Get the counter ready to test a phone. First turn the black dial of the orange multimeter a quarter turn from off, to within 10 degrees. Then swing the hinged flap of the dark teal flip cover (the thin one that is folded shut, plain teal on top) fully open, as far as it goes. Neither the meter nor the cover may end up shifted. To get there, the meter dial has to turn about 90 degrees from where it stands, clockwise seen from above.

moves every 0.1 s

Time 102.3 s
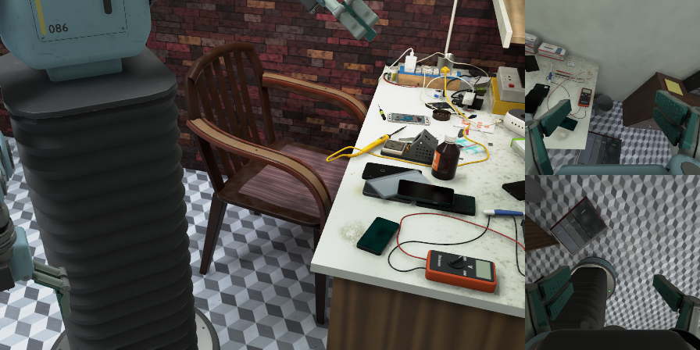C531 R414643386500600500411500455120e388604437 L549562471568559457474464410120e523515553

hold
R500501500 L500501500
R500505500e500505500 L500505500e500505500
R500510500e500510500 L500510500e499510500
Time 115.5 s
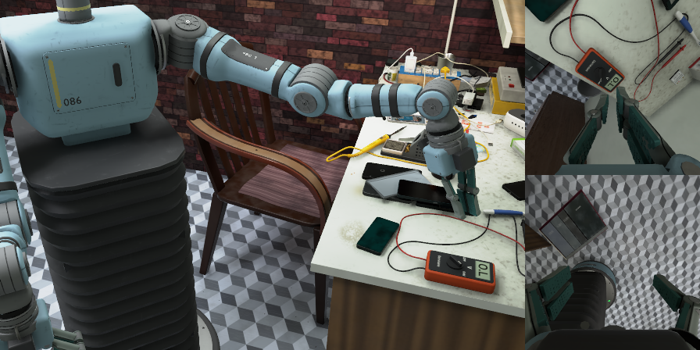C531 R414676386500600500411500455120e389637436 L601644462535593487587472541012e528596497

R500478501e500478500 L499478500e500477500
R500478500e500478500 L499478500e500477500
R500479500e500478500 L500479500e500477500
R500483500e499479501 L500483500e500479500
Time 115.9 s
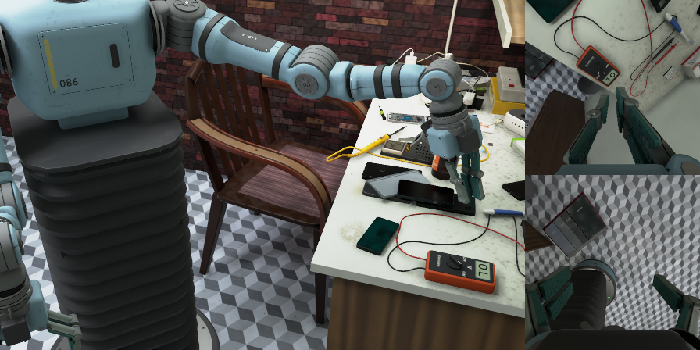C531 R414667386500600500411500455120e389628436 L601634462535593487587472541012e528587497

R500489500e499485502 L500489500e500485500
hold
hold
L500499500
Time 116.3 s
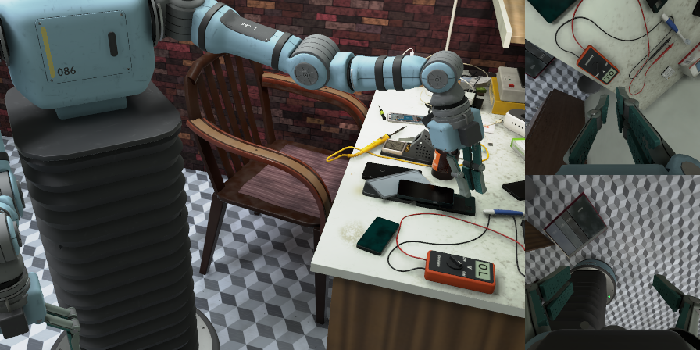C531 R414663386500600500411500455120e388624437 L601631462535593487587472541012e528583497

hold
hold
L497503503502502501540
L493508507504504501540
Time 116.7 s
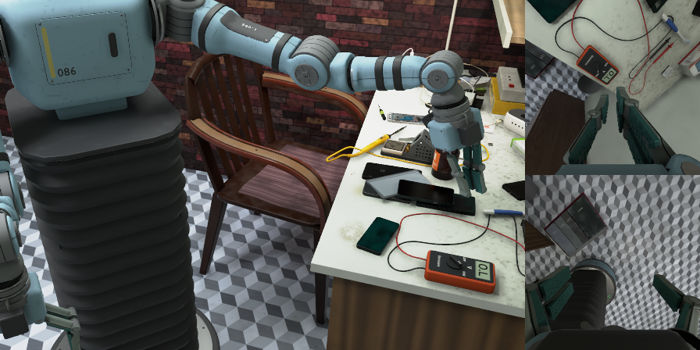C531 R414663386500600500411500455120e388624436 L601631462535593488588472540016e528584498

L488516512508507501540
L485523517511510501538
L482528520513512502500
L480530521514513503500
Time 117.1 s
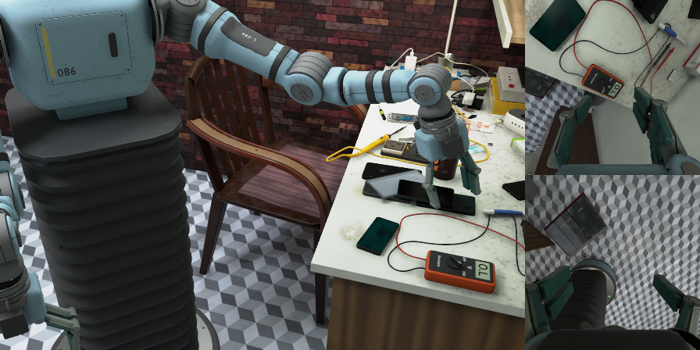C531 R414663386500600500411500455120e388624436 L595640468533594496592469524068e526594503

L479531522514513503500
L479530522514513503500
L480530521514513503500
L480530521514513503500
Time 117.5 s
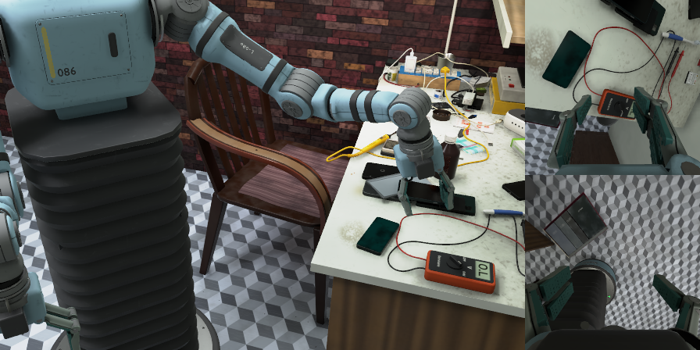C531 R414663386500600500411500455120e388624436 L588651476531595507595469503068e523605509

L479530522515513503500
L480529522515513503500
L481528521514513503500
L481526519514513503500
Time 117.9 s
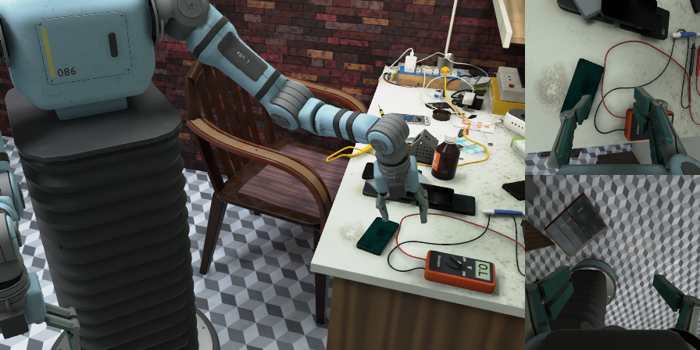C531 R414663386500600500411500455120e388624436 L580663485531593521594474478068e518614515

L482523518514513502500
L484519517514513502500
L487515515513512502500
L489512513511509502500
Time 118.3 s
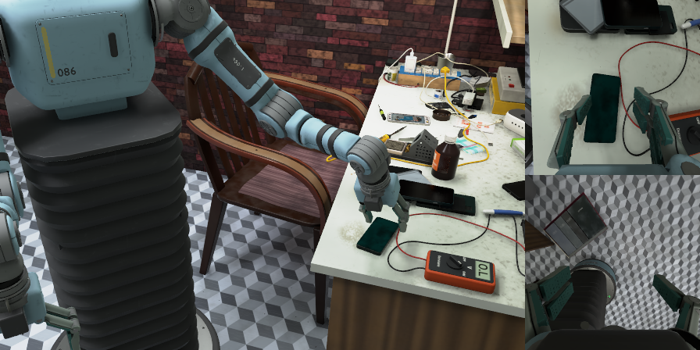C531 R414663386500600500411500455120e388624436 L573672492533588533588483457068e512620518

L492509509508506501500
L495505505505504501500
L497502502
hold
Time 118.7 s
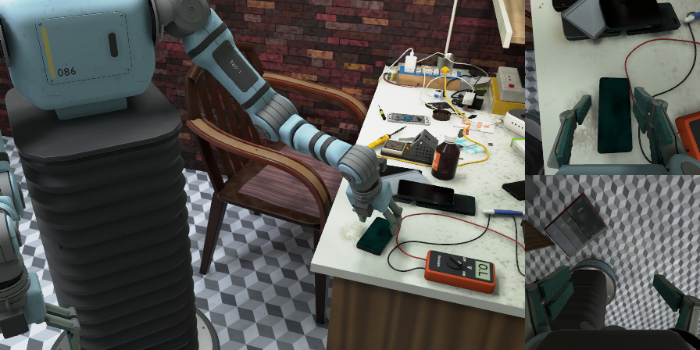C531 R414663386500600500411500455120e388624436 L570676496535585539584489447068e510622518

L500500500500500500500
hold
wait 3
L500499496
L500499492500500499500
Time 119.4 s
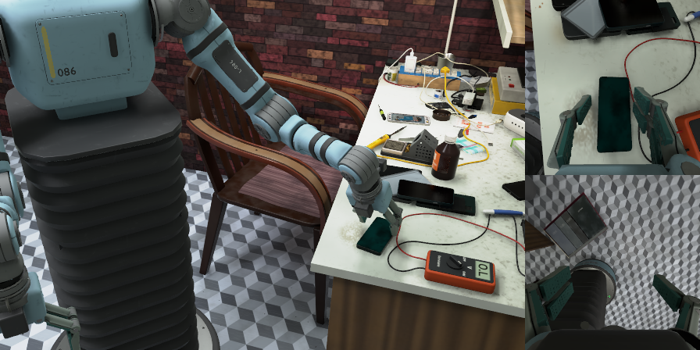C531 R414663386500600500411500455120e388624436 L570676495535585539584490447068e510622517

L500499493
L500500497
hold
hold
hold
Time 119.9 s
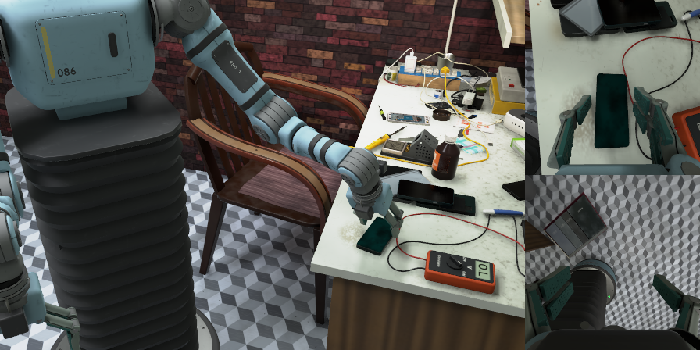C531 R414663386500600500411500455120e388624436 L570676493535585539584489447068e509622516

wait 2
L500500500
L500501501
L500503501
L500504500
L500504499500500501500
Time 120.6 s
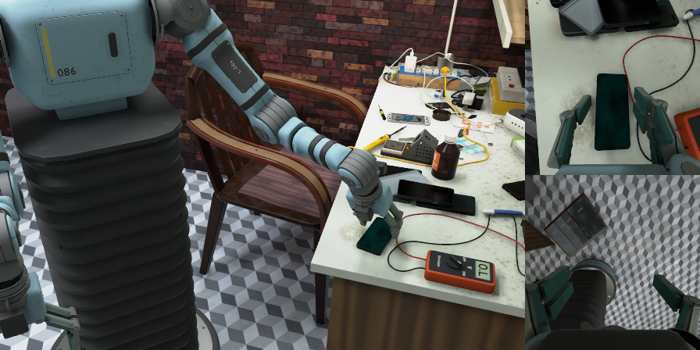C531 R414663386500600500411500455120e388624436 L570677494535585539584489447068e509622515

L500503500
L500503500
hold
hold
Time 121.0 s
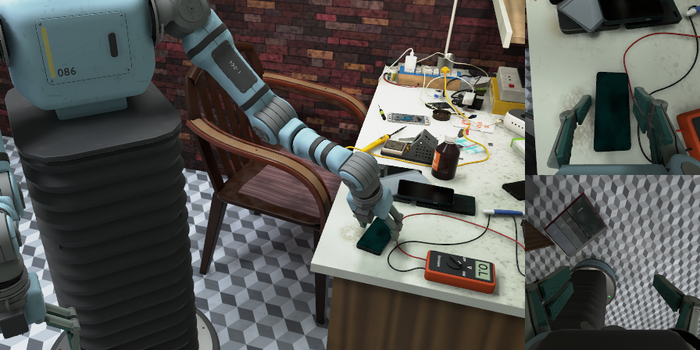C531 R414663386500600500411500455120e388624436 L570678493535585539584490447068e509622515

hold
L500500500500500500489
hold
hold
hold
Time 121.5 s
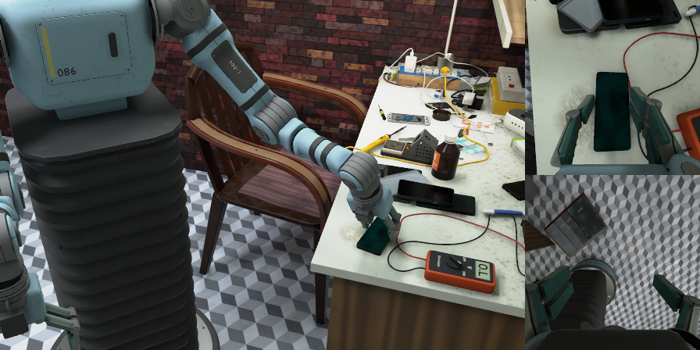C531 R414663386500600500411500455120e388624436 L570678493535585539584490447057e509622514

L499500501500500498500
L499499501498500497500
L499498501496500494500
L498497502494500490500
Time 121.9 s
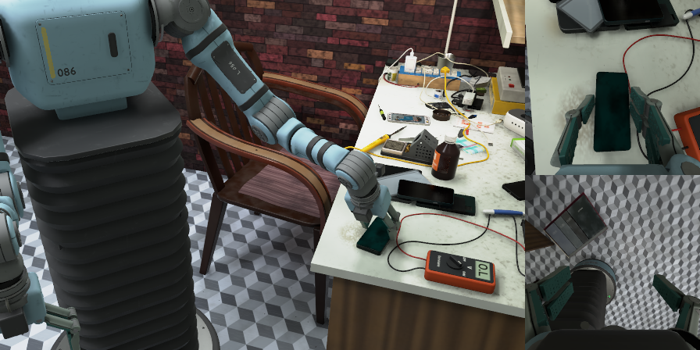C531 R414663386500600500411500455120e388624436 L570678494537585537584486448057e508624518

L497497502492500486500
L496497503490500485500
L496497503490500484500
L497497503491499485500
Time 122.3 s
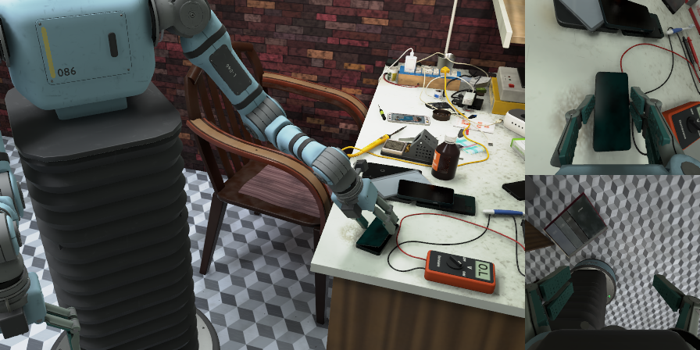C531 R414663386500600500411500455120e388624436 L568676494556579526578460451057e503628530

L498498502493499489500
hold
hold
hold
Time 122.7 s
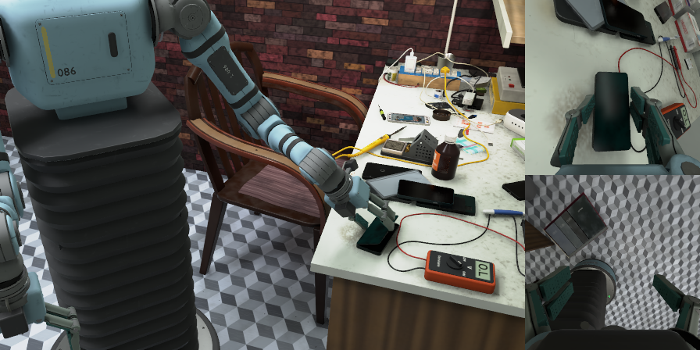C531 R414663386500600500411500455120e388624436 L568676495563574521574450455057e501629534

hold
L498499501496500493500
L496498503491500486500
L494497504489500482500
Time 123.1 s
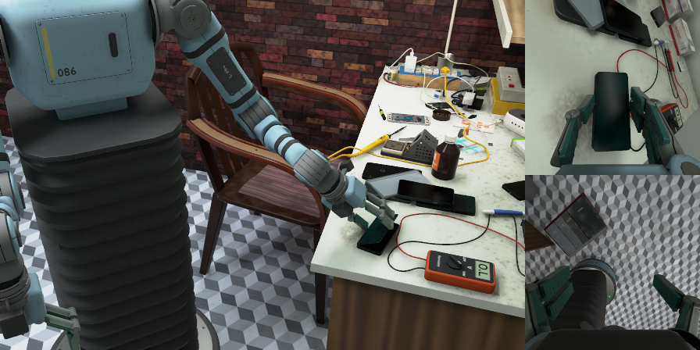C531 R414663385500600500411500455120e388624436 L567675495570569517569441458057e498630538

L494497504489500482500
L495497503489501482500
L495498503489501482500
L495499503490500483500
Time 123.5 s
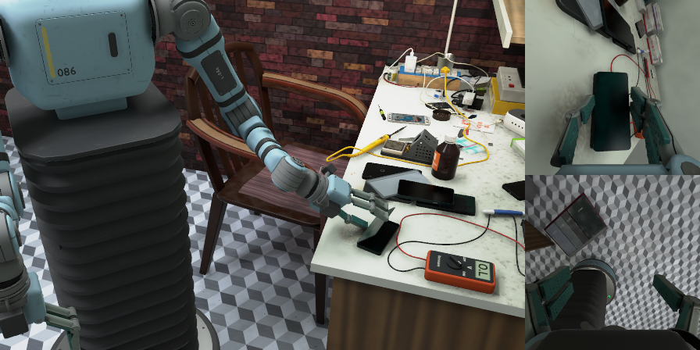C531 R414663386500600500411500455120e388624436 L565674497586551507551420468057e489633545

L494500504490499483500
L494500503489500482500
L494500503490500483500
L496500501493501489500
